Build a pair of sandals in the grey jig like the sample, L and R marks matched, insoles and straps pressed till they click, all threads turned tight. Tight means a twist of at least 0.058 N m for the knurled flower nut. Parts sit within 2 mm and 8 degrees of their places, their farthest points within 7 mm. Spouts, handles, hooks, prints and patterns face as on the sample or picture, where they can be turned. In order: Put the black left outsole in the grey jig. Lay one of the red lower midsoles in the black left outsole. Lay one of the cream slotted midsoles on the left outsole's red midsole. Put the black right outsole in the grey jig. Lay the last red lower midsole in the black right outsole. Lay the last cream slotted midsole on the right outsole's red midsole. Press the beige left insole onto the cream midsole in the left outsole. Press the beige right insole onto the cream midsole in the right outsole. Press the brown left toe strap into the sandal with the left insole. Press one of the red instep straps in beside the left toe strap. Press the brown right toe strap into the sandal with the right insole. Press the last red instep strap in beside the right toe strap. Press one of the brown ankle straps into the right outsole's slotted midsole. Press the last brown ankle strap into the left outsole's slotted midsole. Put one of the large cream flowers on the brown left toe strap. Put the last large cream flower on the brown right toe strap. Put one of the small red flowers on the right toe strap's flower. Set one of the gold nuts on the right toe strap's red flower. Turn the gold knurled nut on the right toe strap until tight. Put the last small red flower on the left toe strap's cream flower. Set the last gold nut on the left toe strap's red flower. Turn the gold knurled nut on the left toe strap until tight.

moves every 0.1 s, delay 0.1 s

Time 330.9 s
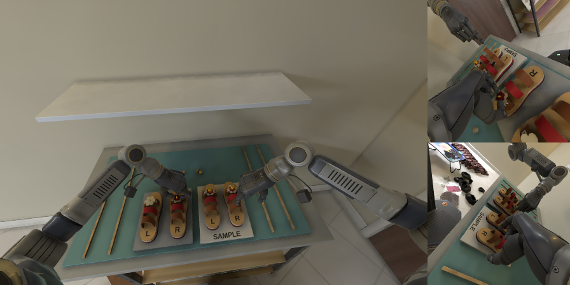C543 R528631321500600501401500489043t515507625i515587625m507543574r490540566l478539559e611584277 L463644333500600500401500511013t517473606i517433608m506456574r490460566l479461559e397608276

L500502498500501500500
hold
L501501499
Lt500498500i500502500
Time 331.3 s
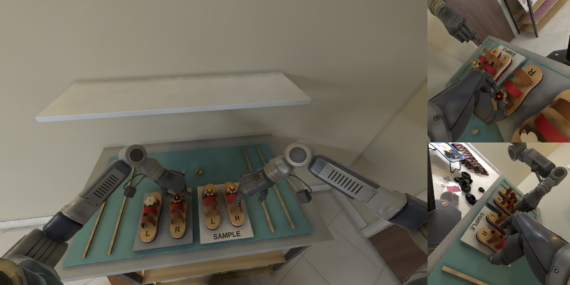C543 R528631321500600501401500489043t515507625i515587625m507543574r490540566l478539559e611584277 L463645332500600500401500513014t517474606i517432607m506456574r490460566l479461559e397608277

Lt500495500i500505500
hold
Li500505500
Lt500500499i500501499
